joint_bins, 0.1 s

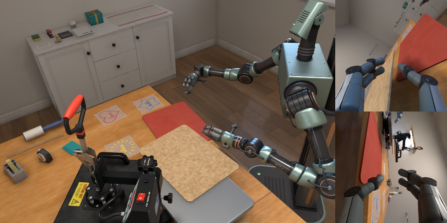R joints 38 21 49 106 -92 -91, 629 -204 86, 20 98 0, 0 0 100, 32, tips 0 -25 146, 12 24 147, -12 24 147. L joints -34 34 140 13 -14 41, 455 204 117, 92 -38 -6, -22 -38 -90, 27, tips 0 23 145, 12 -22 146, -12 -22 146. Torso joints 552. Camera 322 1244 1062, 23 -76 -61, -97 -23 -8

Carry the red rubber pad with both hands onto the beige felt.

128 128 128 128 128 128 65 128 128 128 128 128 128 128 128 128 125 127 126 117 137 131 64 128 128 128 128 128 128 128 128 128 128
